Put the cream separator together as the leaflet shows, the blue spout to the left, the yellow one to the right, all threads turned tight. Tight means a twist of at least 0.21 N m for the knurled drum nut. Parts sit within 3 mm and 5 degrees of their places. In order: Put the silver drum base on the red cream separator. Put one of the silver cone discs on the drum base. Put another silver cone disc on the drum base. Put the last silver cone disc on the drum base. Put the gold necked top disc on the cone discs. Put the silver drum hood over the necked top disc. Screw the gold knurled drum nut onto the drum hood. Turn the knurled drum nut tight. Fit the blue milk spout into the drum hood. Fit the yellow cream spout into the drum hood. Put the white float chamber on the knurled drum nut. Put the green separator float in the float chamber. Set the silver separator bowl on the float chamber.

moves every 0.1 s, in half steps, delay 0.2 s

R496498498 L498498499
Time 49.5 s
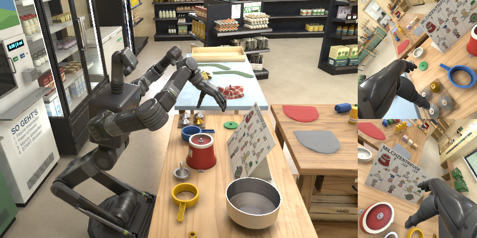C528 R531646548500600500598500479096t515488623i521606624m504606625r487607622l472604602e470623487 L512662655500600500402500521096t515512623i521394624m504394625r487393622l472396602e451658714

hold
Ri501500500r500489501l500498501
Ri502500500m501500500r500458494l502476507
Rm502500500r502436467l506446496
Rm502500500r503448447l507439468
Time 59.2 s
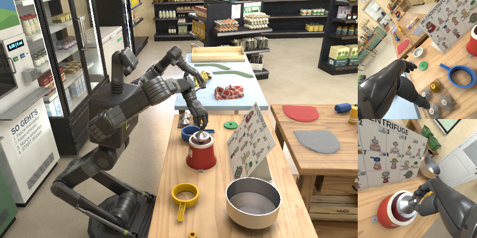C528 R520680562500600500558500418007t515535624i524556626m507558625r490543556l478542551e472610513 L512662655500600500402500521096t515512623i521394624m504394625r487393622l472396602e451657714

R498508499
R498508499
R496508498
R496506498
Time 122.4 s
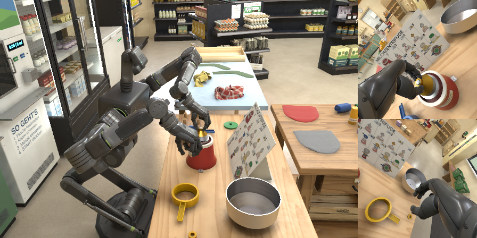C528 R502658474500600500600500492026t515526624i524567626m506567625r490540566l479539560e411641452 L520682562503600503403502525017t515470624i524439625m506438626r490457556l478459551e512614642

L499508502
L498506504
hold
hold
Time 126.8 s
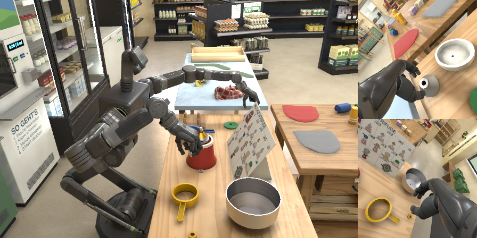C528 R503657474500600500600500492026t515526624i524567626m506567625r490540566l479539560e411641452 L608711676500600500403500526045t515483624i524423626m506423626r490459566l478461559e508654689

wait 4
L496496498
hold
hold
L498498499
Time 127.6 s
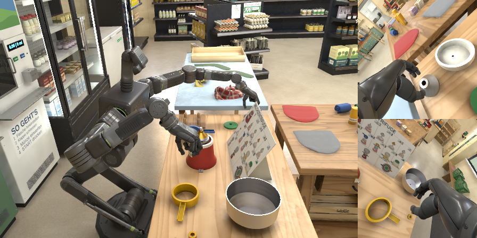C528 R503657474500600500600500492026t515526624i524567626m506567625r490540566l479539560e411641452 L608711676500600500403500525045t515483624i524423626m506423626r490459566l478461559e508654689

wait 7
L498518499
L498538499t500497500i500503500m500504500
L500542500t500495500i500506500m500506500e505512491
L500530500t500495500m500506500e504510493
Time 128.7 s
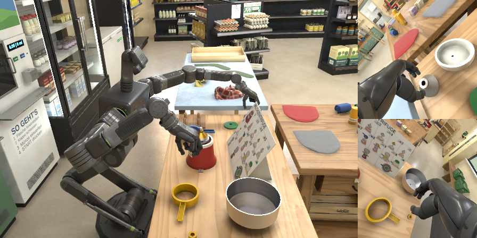C528 R502657474500600500600500492026t515526624i524567626m506567625r490540566l479539560e411641452 L608712675500600500403500525045t515483624i524423626m506423626r490459566l478461559e508655689

L498512499t500496500i500506500m500506500e502506496
Lt500496500i500506500m500506499
Lt500496500i500506500m500506499
L497498501t500496500i500506500m500501500
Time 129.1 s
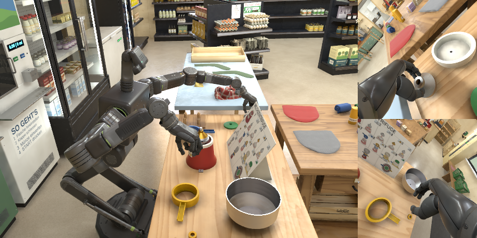C528 R503657474500600500600500492026t515526624i524567626m506567625r490540566l479539560e411641452 L608719675500600500403500525034t515478624i524429626m506429626r490459566l478461559e509657688

Lt500499500i500502500m500501500
Lt500494499i499503499m500503499r500500499
Lt501490498i499504498m500505498r500500497l501500497
Lt500491498
R498502499t500497500i500503500m500504500 L497494501t500491498i500505499m500506498r500500497
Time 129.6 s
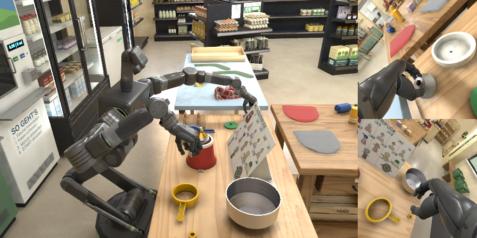C528 R503658474500600500600500492026t515526624i524567626m506567625r490540566l479539560e411641452 L608719675500600500403500525029t515477625i524434626m506433626r490459566l478461559e509657688

R498520487500502500500t500491500i500509500m500509500 L496468498r500500497l501500498
R499542472500504500500m500509500 L491442491l500500498
R497562458500506500500 L474428468500510500500t501490498r500500497l500500498
R498576449500508500500 L455430444500522500500r500500497l500500498
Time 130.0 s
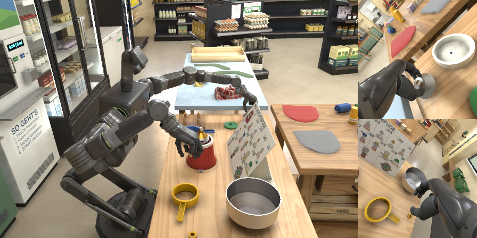C528 R503661472499600500600501491036t515521624i524573626m507573625r490540566l479539560e410642451 L608715675500600500403500525028t515477624i524435626m506433625r490459562l479461556e509656688

R497584446501508498500 L443438432500526500500t501488498i499505499l500499498
R497586446499508497500 L438446424499528502500t501487497m500507498r500499497l500499498e473472526
R500586445498508499500 L436450421499530502500i499506498l500499498e475474521
R500584445500508500500 L436452421499528502500
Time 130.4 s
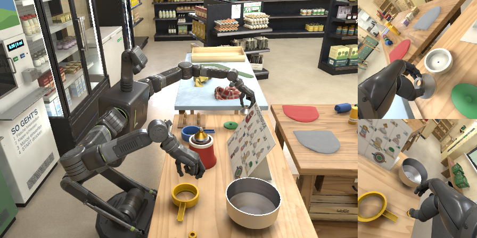C528 R503678462500600500599500486044t515517624i524576626m507577625r490540566l479539560e405650451 L598702663500600501408500540027t515476624i524435626m506433625r490460559l479460553e503650695

R499584447500508500500 L437452422497528501500r499499499l500499499
R499586447498508499500 L437452422499530502500
R500582448499508497500 L437450423500530500500
R498580452499508497500 L436450421500528500500r500499499e499480497
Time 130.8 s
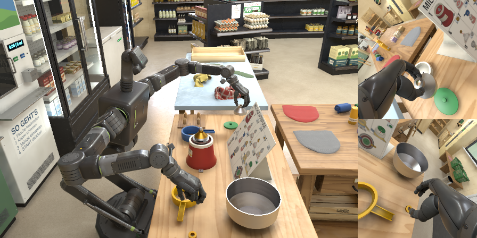C528 R503697450499600500598501480044t515517624i524576626m507577625r490540566l479539560e401655451 L585692646500600500419500558027t515476624i524435625m507433626r490458557l478459551e498645699

R498570465 L436452421499528502500e502476492
R498556478498502499500 L436452421499530502500e507476488
R498540490 L438452424499528502500
R498526499 L438452424499528502500
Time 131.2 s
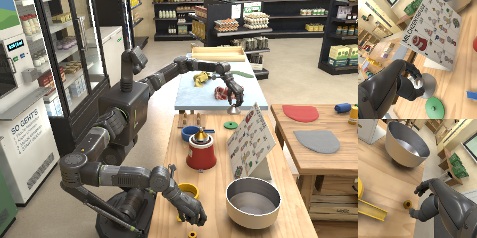C528 R503714441500600500597500476044t515517624i524576626m507577625r490540566l479539560e401656451 L571682628500600501433500574027t515476624i524435625m507433626r490457556l478458551e498641698

R499512502 L437454423499528502500
R499500502 L437452423498528499500e514472473
R499496502 L437450423498530499500
L437454423499530502500
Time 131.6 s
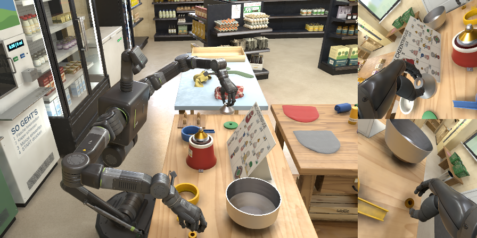C528 R503719440500600500597500475044t515517624i524576626m507577625r490540566l479539560e402656451 L558672611500600500450500587027t515476624i524435625m507433626r490457556l478458551e500637694

L436460421499528502500
L434468420500528500500e522472455
L430476418500530500500e522472450
L432484419499530502500e523478449
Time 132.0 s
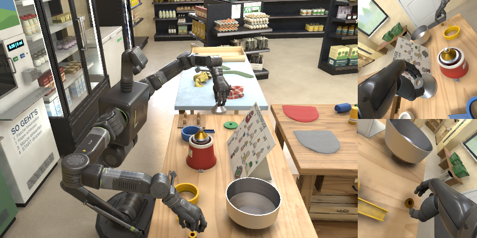C528 R503719440500600500597500475044t515517624i524576626m507577625r490540566l479539560e402657451 L544663594500600501470499596027t515476624i524435625m507433626r490457556l478458551e505631687

L431496416499528502500
L432504419498528499500
L433518421498530499500
L442530431499526502500e525504441
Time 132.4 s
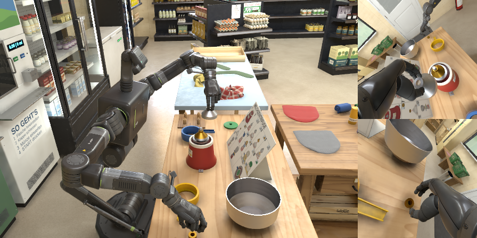C528 R503719440500600500597500475044t515517624i524576626m507577625r490540566l479539560e402656451 L530661575500600501492499600027t515476624i524435625m507433626r490457556l478458551e510626675

L459544453499516502500t502487498e518508457
L478552477e513516480
L493544496e507514495
L498530504
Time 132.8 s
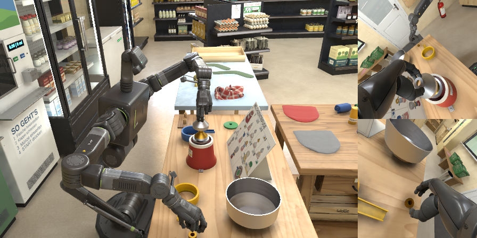C528 R503719439500600500597500475044t515517624i524576626m507577625r490540566l479539560e402657451 L519669562500600501508499600027t516476625i524435625m507433626r490457556l478458551e515627663

L499514502
hold
hold
hold
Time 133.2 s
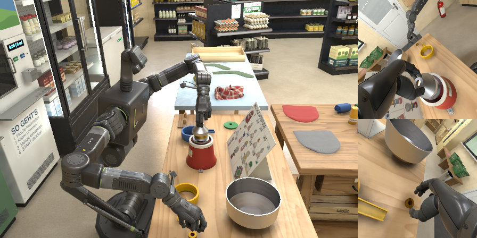C528 R503719440500600500597500475044t515517624i524576626m507577625r490540566l479539560e402656451 L519675562500600500508500600027t516476625i524435625m507433626r490457556l478458551e516629663

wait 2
L498498504
R498496504 L499498506
hold
R498494504
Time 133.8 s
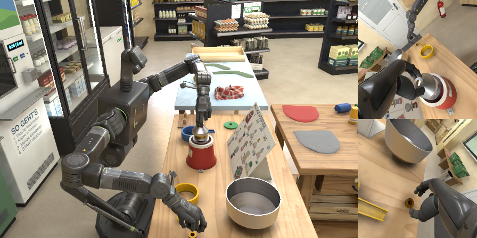C528 R503719440500600500597500475044t515517624i524576626m507577625r490540566l479539560e402656451 L519675562500600500508500600027t516476625i524435625m507433626r490457556l478458551e516629663

hold
hold
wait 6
L499502502t500487497i499505499
L501506503
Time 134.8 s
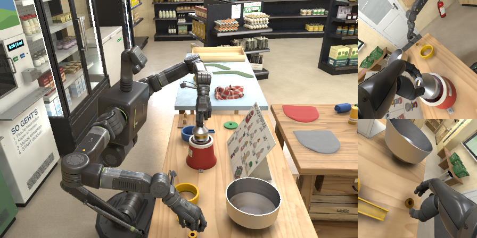C528 R503719440500600500597500475044t515517624i524576626m507577625r490540566l479539560e402656451 L519675562500600500508500600027t516476625i524435625m507433626r490457556l478458551e516629663

L501510503
L501508503
L499508502
L499508502
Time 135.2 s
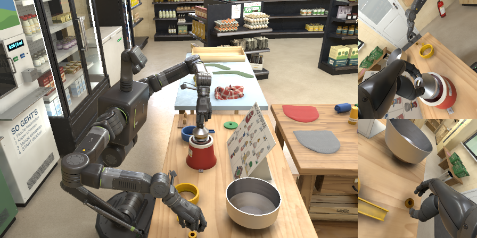C528 R503719440500600500597500475044t515517624i524576626m507577625r490540566l479539560e402656451 L519677562500600501508499600027t516476625i524435626m507433626r490457556l478458551e516630663

L499510502
L499510502
L498510504
L498508504
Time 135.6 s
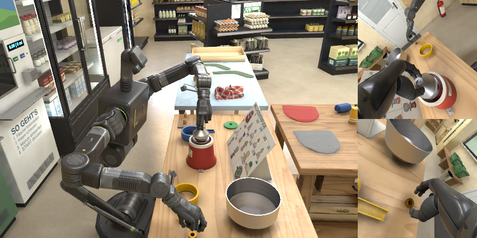C528 R503719440500600500597500475044t515517624i524576626m507577625r490540566l479539560e402656451 L519680562500600500508500600027t516476625i524435626m507433626r490457556l478458551e517631663

L499508502
L499510502
L499510502
L498506504
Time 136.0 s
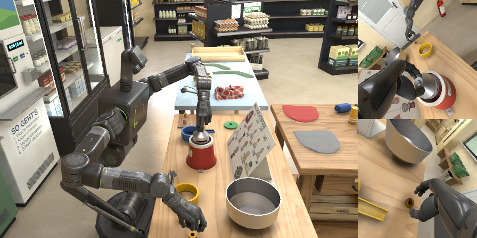C528 R503719440500600500597500475044t515517624i524576626m507577625r490540566l479539560e402656451 L519682562500600500508500600027t516476625i524435626m507433626r490457556l478458551e517632663

L498502504
hold
hold
R502514501 L499502502t500492498i499503499m500504498
R503530499502500501500 Lt500499500i500501500m500501500
